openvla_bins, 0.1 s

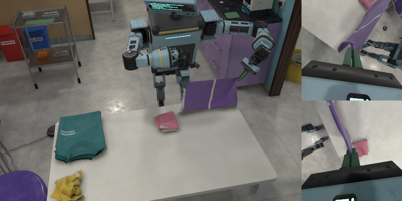R 205 -91 1824, 7 86 51, 13 50 -86, 3. L 570 -145 1869, -52 72 45, -55 -69 47, 5. Base. Camera 2172, -5 -76 -65

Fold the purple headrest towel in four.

129 137 126 127 128 128 8 130 136 124 127 129 128 15 128 128 128
